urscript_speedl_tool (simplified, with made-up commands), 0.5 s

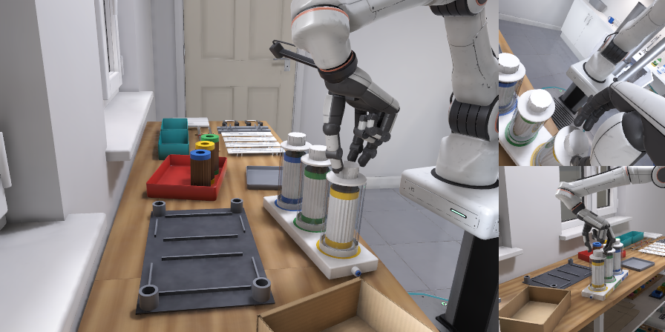R 201 253 774, -1 100 2, 80 -1 60, 50, tips 12 31 175, 34 100 177, 10 105 177, -15 60 81, -32 60 74. Base. Camera 484, 1 33 94, 100 -3 0

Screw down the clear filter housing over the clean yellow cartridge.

speedl(in_tool([-0.003, 0.020, -0.105, 0.01, -0.01, -0.94]), a=5)
rq_move(64)
set_thumb([0.010, -0.036, 0.001])
set_index([0.000, 0.040, 0.000])
set_middle([-0.001, 0.039, 0.001])
set_ring([0.002, -0.007, 0.013])
set_little([0.001, -0.004, 0.012])
set_base([0.000, 0.000, 0.000])
